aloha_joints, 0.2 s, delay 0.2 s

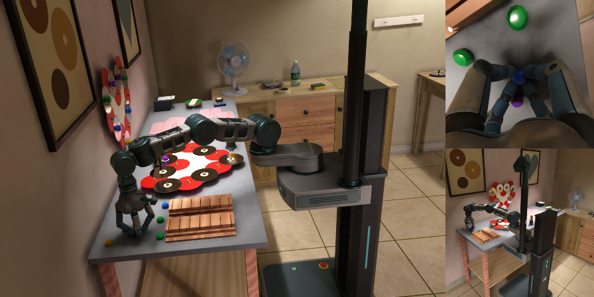R joints 7 -32 67 39 -1 74 8, 711 217 12, 0 0 -100, 95 32 0, 21, tips 0 -21 157, 22 0 157, 0 20 157, -19 0 157. Torso joints 583. Base. Camera 390 1329 793, -1 -91 -41, -100 5 -9
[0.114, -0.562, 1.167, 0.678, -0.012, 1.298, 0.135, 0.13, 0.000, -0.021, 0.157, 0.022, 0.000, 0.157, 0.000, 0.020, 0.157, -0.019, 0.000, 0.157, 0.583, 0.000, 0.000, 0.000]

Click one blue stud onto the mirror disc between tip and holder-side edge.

[0.102, -0.542, 1.064, 0.680, -0.019, 1.398, 0.134, 0.04, 0.000, -0.014, 0.154, 0.011, 0.000, 0.152, 0.000, 0.007, 0.151, -0.008, 0.000, 0.152, 0.583, 0.000, 0.000, 0.000]
